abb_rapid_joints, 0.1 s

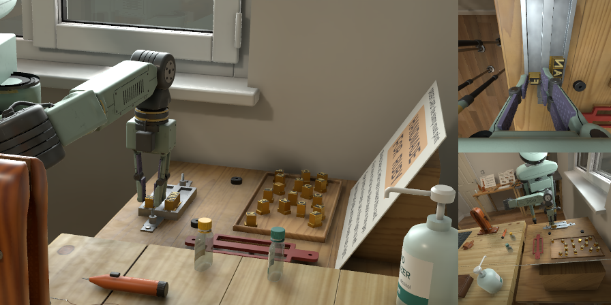R joints 75 102 -66 141 -64 96 -8, 502 -7 44, -1 0 -100, 98 -22 0, 24. Torso joints 575. Base. Camera 635 -1395 585, 1 95 -31, 100 0 4
MoveAbsJ [74.9,101.8,-66.2,140.6,-63.9,95.5,-7.8], vmax, fine, tool0;
g_MoveTo 23.8;
Set_torso [575.0];
Set_base [0.0,0.0,0.0];

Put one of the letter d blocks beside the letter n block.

MoveAbsJ [74.9,102.2,-65.1,140.0,-62.8,96.1,-7.9], vmax, fine, tool0;
Set_base [0.0,0.1,0.0];
